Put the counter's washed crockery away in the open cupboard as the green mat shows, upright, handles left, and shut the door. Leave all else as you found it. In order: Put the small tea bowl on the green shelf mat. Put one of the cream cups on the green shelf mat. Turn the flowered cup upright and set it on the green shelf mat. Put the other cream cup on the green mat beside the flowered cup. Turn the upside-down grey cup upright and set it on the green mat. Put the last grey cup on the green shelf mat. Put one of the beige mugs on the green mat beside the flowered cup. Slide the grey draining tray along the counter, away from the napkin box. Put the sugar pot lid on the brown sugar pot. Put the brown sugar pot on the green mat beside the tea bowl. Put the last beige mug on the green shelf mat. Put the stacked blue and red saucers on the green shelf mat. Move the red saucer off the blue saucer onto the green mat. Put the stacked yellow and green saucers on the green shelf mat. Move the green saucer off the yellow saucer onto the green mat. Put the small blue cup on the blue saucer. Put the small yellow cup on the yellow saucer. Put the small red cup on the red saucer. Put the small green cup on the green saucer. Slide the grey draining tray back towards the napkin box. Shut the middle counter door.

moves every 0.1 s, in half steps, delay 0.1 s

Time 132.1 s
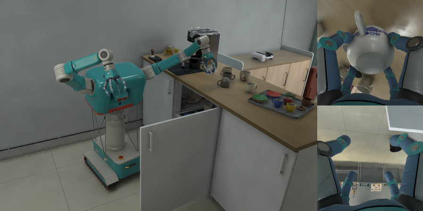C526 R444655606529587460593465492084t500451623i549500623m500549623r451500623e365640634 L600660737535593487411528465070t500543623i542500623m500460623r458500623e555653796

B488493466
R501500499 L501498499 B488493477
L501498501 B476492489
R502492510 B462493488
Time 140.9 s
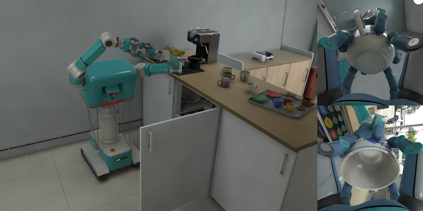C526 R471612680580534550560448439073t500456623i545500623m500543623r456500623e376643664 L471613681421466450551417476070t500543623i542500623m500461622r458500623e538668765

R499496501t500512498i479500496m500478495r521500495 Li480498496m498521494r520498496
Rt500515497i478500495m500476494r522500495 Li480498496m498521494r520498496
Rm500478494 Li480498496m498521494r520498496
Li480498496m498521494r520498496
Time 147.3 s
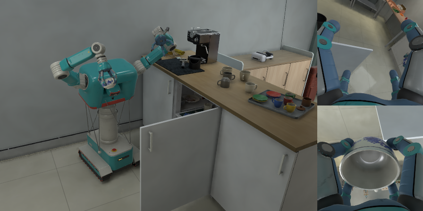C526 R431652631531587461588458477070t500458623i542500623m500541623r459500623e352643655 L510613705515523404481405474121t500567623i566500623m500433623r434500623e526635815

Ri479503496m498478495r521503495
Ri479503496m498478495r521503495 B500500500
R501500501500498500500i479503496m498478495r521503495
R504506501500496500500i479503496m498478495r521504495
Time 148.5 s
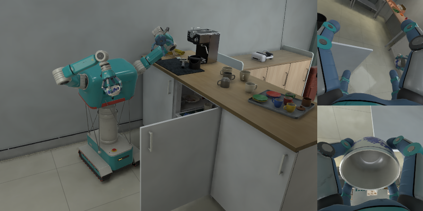C526 R439667630534589469593464499070t500458623i542500623m500541623r459500623e358654649 L510613705515524404481405474121t500567623i566500623m500433623r434500623e526635815

R533572504496464510500i480504496m498478495r521504495e524558478
R534580508495458511500i480504496m498478495r521504495e529566478
R534586514493454513500i480504496m498478495r521504495e531576480 Le499498501
R531592516493452513500i480504496m498478495r521504495e532582484
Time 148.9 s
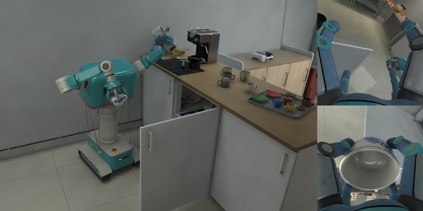C526 R446682631534590475593471523070t500458623i542500623m500541623r459500623e362664645 L509613705515524404481405474121t500567623i566500623m500433623r434500623e526635815

R530602521490448513500i480504496m498478495r521504495e532596487
R529606525486444514500i480504496m498478495r521504495e534606494
R523612528483444514500i480504496m498478495r521504495e533616501
R515606531480446512500i480504496m498478495r521504495e521618510
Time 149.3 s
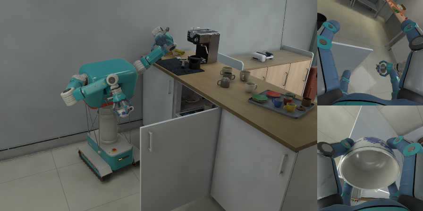C526 R453704635533592481579484559070t500458623i542500623m500541623r459500623e369684643 L510613705515524404481405474121t500567623i566500623m500433623r434500623e526635816

R503606531480448512500i480504496m498478495r521504495e513624518
R493600527479454510500i480504496m498478495r522504495e505624527
R482592522478460509500i480504496m498478495r522504495e494622535
R471582516477468506500i480504496m498478495r521504495e481616543
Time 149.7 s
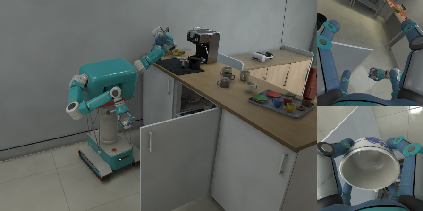C526 R454727641532592480552500585070t500458623i542500623m500541623r459500623e372710646 L510613705515524404481405474121t500567623i566500623m500433623r434500623e526635816

R459574508479476505500i480504496m498478495r521504495e470610549
R449566501480484503500i480504496m498478495r522504495e461600554
R445560497480488503500i480504496m498478495r522504495e456592557
R438554495483492503500t500513497i480504496m498478495r522504495e450582560
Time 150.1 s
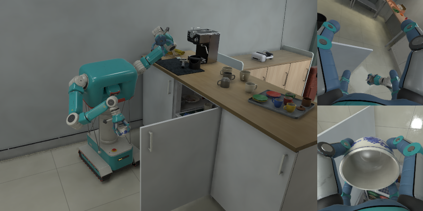C526 R446744642533590472535516592070t500458623i542500623m500541623r459500623e366734657 L510613705514524404481405474121t500567623i566500623m500433623r434500623e526635816

R433548491484498502500i480504496m498478495r522504495e447572563
R432542490487500502500i480504496m498477494r522504495e449564565
R432540493487502502500i480504496m498477494r522504495e449556567
R433536494489502503500i480504496m498478494r522504495e452548564
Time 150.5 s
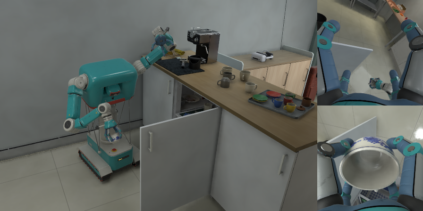C526 R432756640533587463532527591070t500457623i542500623m500541623r459500623e355750670 L509613705515523404481405474121t500567623i566500623m500433623r434500623e526635816

R435532495490504502500i480504496m498478494r522504495e454540564
R436528497492506500500i480504496m498478494r522504495e457534562
R442522497492504500500i480504496m498478495r522504495e461526557
R448520499493504502500i480504496m498478495r522505495e468520553
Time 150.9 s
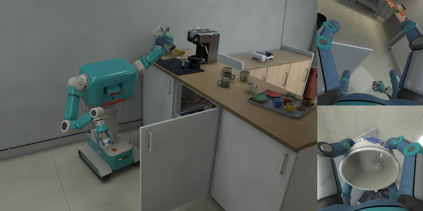C526 R418764639531584456534534588070t500457623i542500623m500541623r459500623e345759684 L510613705515524404481405474121t500567623i566500623m500433623r434500623e526635816

R452516501494504503500i480505496m498478495r522505495e473516549
R459514502496504501500i480505496m498478495r522505495e477512541
R466510501497504500500i480505496m498478495r522505495e481510534
R475506500497502500500i480505496m498478495r522505495e486506526
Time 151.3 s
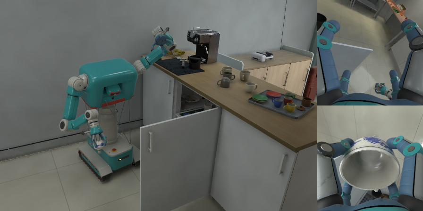C526 R407768639528583451536538585070t500457623i542500623m500541623r459500623e339763695 L509613705515523404481405474121t500567623i566500623m500433623r434500623e526635816

R483502500497502500500i480505496m498478495r522505495e492504517
R490500502i480505496m498478495r522505495e496502510
Ri480505496m498478495r522505495
Ri480505496m498478495r522505495
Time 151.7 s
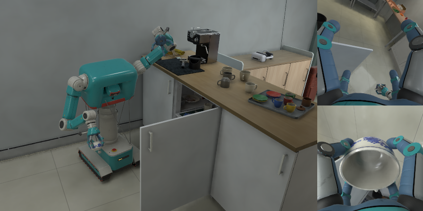C526 R403770638528582450537539584070t500458623i542500623m500541623r459500623e337764699 L510613705515524404481405474121t500567623i566500623m500433623r434500623e526635816

Ri480505496m498478495r522505495
Ri480505496m498478495r522505495
Ri480505496m498478495r522505495
Ri480505496m498478495r522505495
R500496500i480505496m498478495r522505495
Ri480505496m498478495r522505495
Ri480505496m498478495r522505495
Ri480505496m498478495r522505495
Ri480505496m498478495r522505495
Ri480505496m498478495r522505495
Ri480505496m498478495r522505495 B501500502
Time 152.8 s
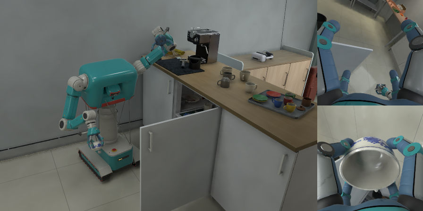C526 R403769638528582450537539584070t500458623i542500623m500541623r459500623e337764699 L509613705515523404481405474121t500567623i566500623m500433623r434500623e526635816

Ri480505496m498478495r522505495 B503500507
R500498500i480505496m498478495r522505495 B505500515
Ri480505496m498478495r522505495 B508501523
R501496501i480505496m498478495r522505495 L499496504 B511501530
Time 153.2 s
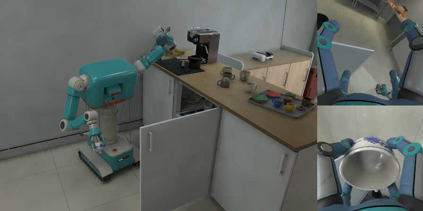C526 R408770637529582450535539585070t500458623i542500623m500541623r459500623e339764697 L512613707517524404482405473121t500567623i566500623m500433623r434500623e526635817

Ri480505496m498478495r522505495 B514502534
Ri480505496m498478495r522505495 B516503539
Ri480505496m498478495r522505495 L500496503 B518505542
Ri480505496m498478495r522505495 B520507544
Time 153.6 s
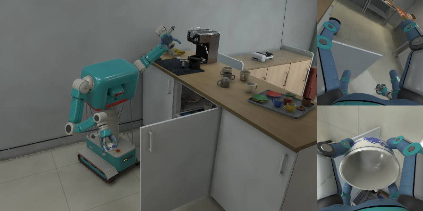C526 R430769634535582454524539589070t500458623i542500623m500541623r459500623e353764685 L524613717529523407485405471121t500567623i566500623m500433623r434500623e524635827

Ri480505496m498478495r522505495 B523508545
Ri480505496m498478495r522505495 B525510545
Rt500512498i480505496m498478495r522505495 B527512547
R501496501i480505496m498478495r522505495 B529513551
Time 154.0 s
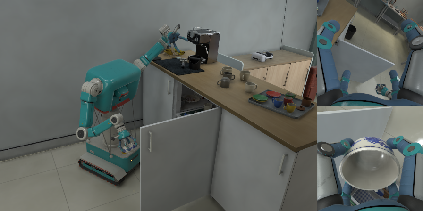C526 R464770634543582462506539592070t500458623i542500623m500541623r459500623e377764670 L540613734547523415491405469121t500567623i566500623m500433623r434500623e519635841

Ri480505496m498477495r522505495 B532515554
Ri480505496m498477495r522505495 B534517558
Ri480505496m498477495r522505495 B534518561
R500498500i480505496m498478495r522506495 L499498501 B535521562
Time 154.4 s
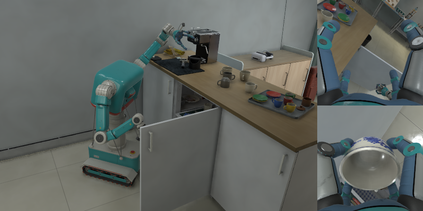C526 R503769642551582473486539591070t500457623i542500623m500541623r459500623e410764658 L555613757565523427498405468121t500567623i566500623m500433623r434500623e510635856

Ri480506496m498478495r522506495 B536523563
Ri480506496m498478494r522506495 B536525563
R500496500500498500500i480506496m498478494r522506495 B535527564
Ri480506496m498478494r522506495 B534529563
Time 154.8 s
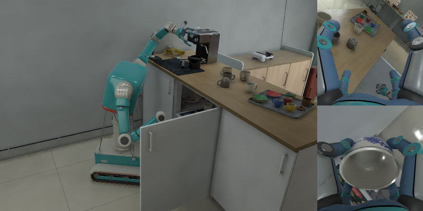C526 R545769661556582486464539585070t500457623i542500623m500541623r459500623e450764653 L567613784580523445506405468121t500567623i566500623m500433623r434500623e499635870

Ri480506496m498478495r522506495 B534532561
R499498501i480506496m498478495r522506495 B533534559
Ri480506496m498478495r522506495 B532536558
Ri480506496m498478495r522506495 B530538553
